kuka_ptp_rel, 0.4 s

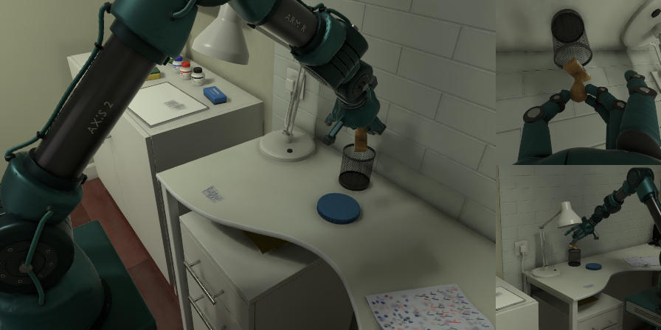R joints 9 35 98 -20 7 -97, 753 -1 181, 64 25 -73, -19 97 16, 22, tips 0 -22 144, 35 78 145, 12 19 146, -12 18 147, -35 78 145. Camera 47 -533 628, 47 68 -56, 82 -57 0

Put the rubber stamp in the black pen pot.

PTP_REL {A1 3.12, A2 1.69, A3 8.30, A4 -8.16, A5 -20.39, A6 -4.76}
GRIP(7.3)
